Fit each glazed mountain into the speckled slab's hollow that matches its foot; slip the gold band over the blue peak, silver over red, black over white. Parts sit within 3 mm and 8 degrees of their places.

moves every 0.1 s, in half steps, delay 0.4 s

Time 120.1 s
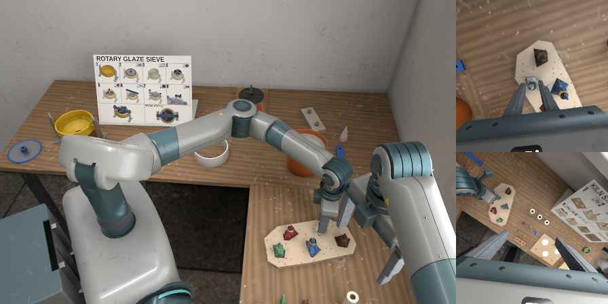C547 R566681346500600500538500407128e564638265 L571768416500600500480500402036e505696470

Re502502503 L496362500500500500519e505420497
L496360500e504418495
L496368500500500500507e503426493
L498394501e502438492
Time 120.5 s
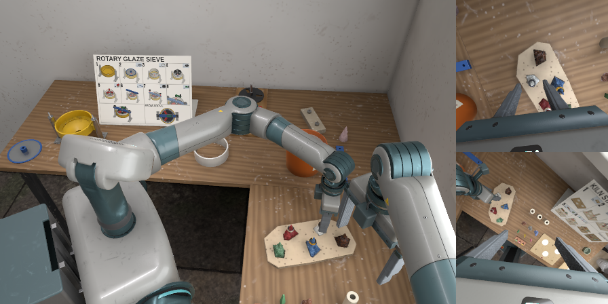C547 R566681346500600500538500407128e564638265 L571758416500600500480500402064e505690471

L498424501e502456492
L497456502e506476490
L498476501
hold
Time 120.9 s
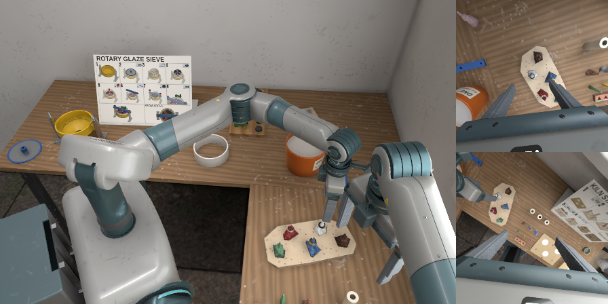C547 R566681346500600500538500407128e564638265 L571736416501600500480500402090e506677470

hold
hold
L496498500
hold
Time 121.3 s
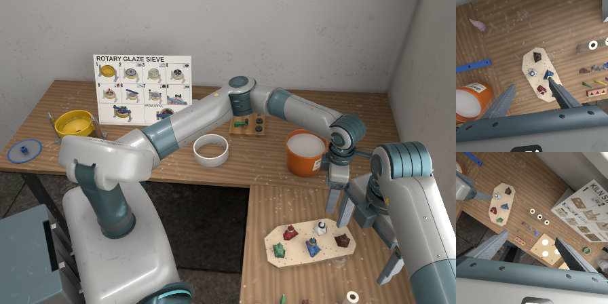C547 R566681346500600500538500407128e564638265 L571729416500600500480500402090e506674470

hold
hold
hold
hold
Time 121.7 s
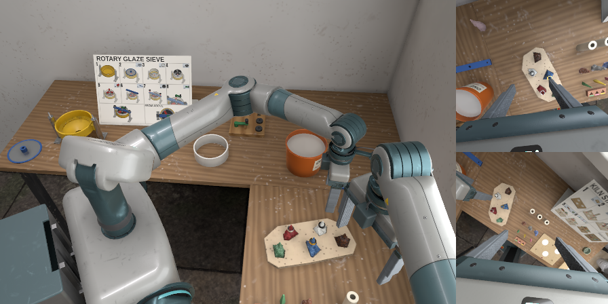C547 R566681346500600500538500407128e564638265 L571729416500600500480500402090e506674470

hold
hold
hold
hold
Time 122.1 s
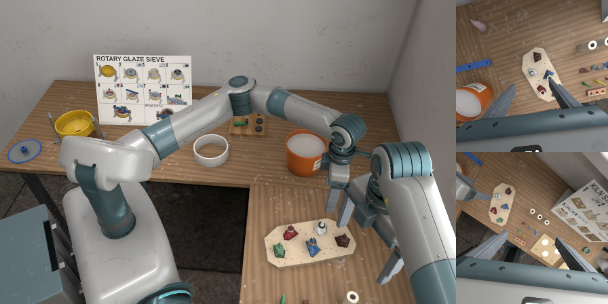C547 R566681346500600500538500407128e564638265 L571729416500600500480500402090e506674470

done
